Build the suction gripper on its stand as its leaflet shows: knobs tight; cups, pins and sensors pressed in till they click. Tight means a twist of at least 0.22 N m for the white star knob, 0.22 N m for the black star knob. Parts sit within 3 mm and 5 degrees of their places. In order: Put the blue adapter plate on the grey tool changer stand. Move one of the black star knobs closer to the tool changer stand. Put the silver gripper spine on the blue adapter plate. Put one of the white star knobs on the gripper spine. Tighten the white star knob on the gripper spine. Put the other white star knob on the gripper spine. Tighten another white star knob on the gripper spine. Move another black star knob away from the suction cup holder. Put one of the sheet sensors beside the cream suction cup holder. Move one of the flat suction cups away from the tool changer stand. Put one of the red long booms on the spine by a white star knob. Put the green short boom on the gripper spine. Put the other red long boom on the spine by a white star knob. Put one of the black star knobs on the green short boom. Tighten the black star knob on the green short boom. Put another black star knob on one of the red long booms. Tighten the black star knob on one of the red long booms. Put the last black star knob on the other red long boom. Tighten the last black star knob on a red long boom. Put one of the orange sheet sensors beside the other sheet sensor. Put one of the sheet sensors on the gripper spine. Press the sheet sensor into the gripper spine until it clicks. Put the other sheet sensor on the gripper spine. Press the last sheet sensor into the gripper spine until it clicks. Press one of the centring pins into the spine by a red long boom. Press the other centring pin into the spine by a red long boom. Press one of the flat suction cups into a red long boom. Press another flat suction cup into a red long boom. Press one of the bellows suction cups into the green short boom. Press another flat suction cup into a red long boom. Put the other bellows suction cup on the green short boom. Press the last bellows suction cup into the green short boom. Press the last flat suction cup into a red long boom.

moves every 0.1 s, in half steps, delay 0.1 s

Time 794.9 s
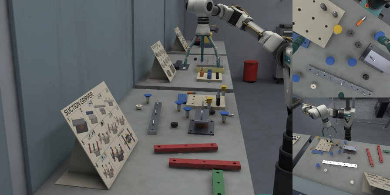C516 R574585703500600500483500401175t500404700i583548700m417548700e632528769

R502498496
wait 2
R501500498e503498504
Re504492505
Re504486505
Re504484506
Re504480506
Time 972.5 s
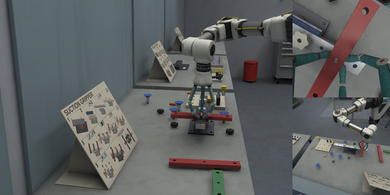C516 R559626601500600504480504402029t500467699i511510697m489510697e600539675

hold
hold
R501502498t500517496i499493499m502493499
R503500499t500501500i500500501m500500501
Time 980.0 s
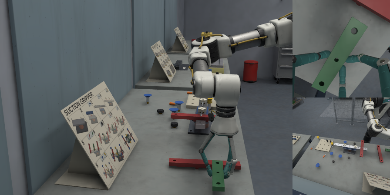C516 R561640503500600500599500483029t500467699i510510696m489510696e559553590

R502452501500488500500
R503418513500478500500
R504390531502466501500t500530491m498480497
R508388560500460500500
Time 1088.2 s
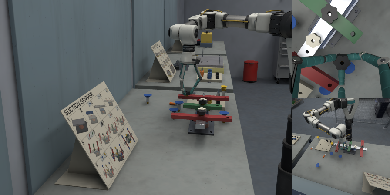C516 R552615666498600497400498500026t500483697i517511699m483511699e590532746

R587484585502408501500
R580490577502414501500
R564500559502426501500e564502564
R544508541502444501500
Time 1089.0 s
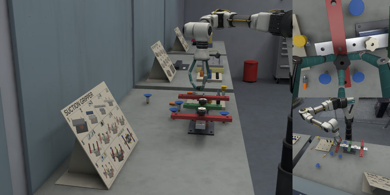C516 R570614684499600496425496434026t500483697i517511699m483511699e609532766

hold
R515500497
R528504494
R533506492501500503500
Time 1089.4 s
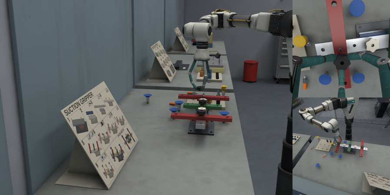C516 R571615684499600496425497434026t500483697i517511699m483511699e609532766

R529504492
R519504494t500540482i445468461
R511506496
R505508498
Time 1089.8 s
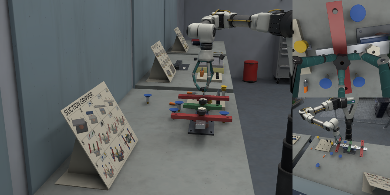C516 R575616683498600497425496434026t500482697i516511699m483510699e609533767

R503510499
R503510499
R503510499i446467462m558468462
hold
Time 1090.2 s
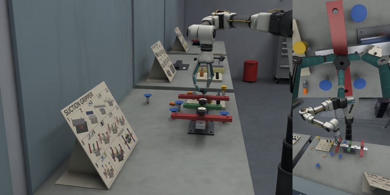C516 R575618683498600497425496434026t500482697i516511698m482510699e609533767

hold
hold
R504498497
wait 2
R500502496504500497500
R498508495507508495500
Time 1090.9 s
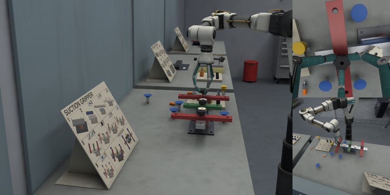C516 R575619683498600497425496434026t500482697i516511698m483511699e609534767

R498508495507546495500
R497504496504588497500
R501498498502620501500e503498504
R503498499499632502500
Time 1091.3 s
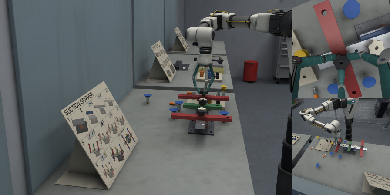C516 R575620683500600500409500458026t500481698i517509698m484510698e607534765

R502498496500636500500
R502498496500638500500t499541482i443470461m554467463
R502498496500640500500e504502505
R502498496501638503500
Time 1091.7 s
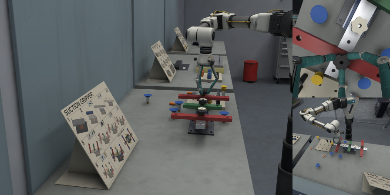C516 R575620683500600500406500534026t500481698i517509698m484511698e607534765

R501498498501638503500
R503498499499638502500e506498505
R503498499499640502500
R503498499499640502500
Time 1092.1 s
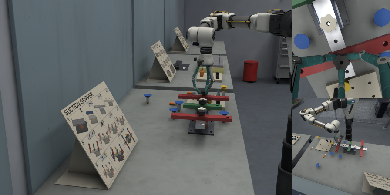C516 R575620683499600500459499591026t500481698i517509698m484510698e606534764

R501498498500638500500
R501498498500638500500
R503498499499638502500e504502502
R503498499501638503500i443471461m555467463
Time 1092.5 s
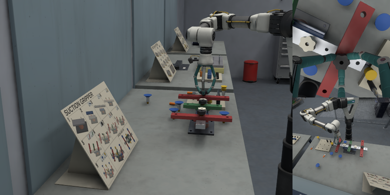C516 R575620683499600501537499593026t500481698i517509698m484510698e606535764

R503498499501638503500
R503498499499638502500
R503498499499640502500e504500502
R503498499499640502500
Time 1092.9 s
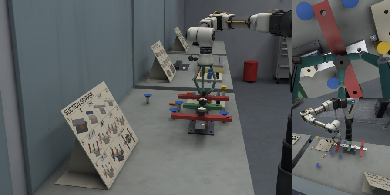C516 R574620683499600501592500539026t500481698i517510698m483510698e606535764

R504498497502638501500
R504498497502638501500
R504498497501638503500
R503498499501638503500e507500508
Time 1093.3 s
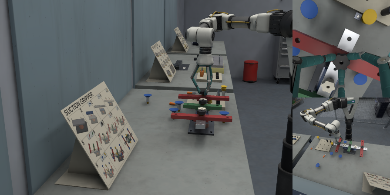C516 R574620683500600502592500461026t500481698i517510698m483510698e605536764

R503498499499638502500
R504498497499640502500
R504498497499640502500
R504498497502632501500t499541483m555466463e505500507
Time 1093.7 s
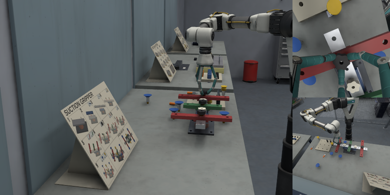C516 R575620683500600501536500407026t500481698i517510698m483510698e606536764

R502498496502594501500
hold
R501498498500518500500
hold
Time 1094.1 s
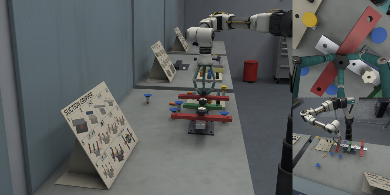C516 R575620683500600501487501401026t500481698i516509698m483509698e606536764

R503498499500502500500
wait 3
Rt500522493i469484485m531482486
R501498498500498500500t500499500i500500501m500500501
Ri501500500m499500500
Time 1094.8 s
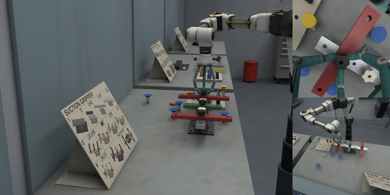C516 R575620683500600501485501401026t500481698i516510698m483509699e606536764

R503498499500490500500t500499500i501501500m499501500
R503500499500454500500t500499499i500501499m499501499
R504498497500412500500t500498500i501501500m498501500
R504498497501378498500t500494500i505502500m495503500
